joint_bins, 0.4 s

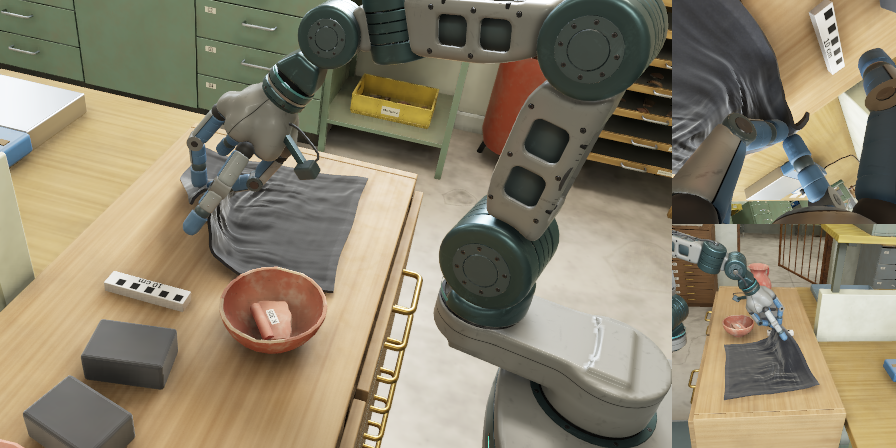R joints 11 9 -14 125 -22 38 -13, 603 -56 117, 53 13 -84, 82 16 54, 0, tips 0 -8 157, 97 0 156, 0 12 158, -97 0 156. Torso joints 531. Camera 312 588 578, 14 -79 -59, -96 -25 11

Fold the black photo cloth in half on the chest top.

171 125 111 163 66 103 88 0 128 128 128 128 128 128 128 128 128 128 128 128 128
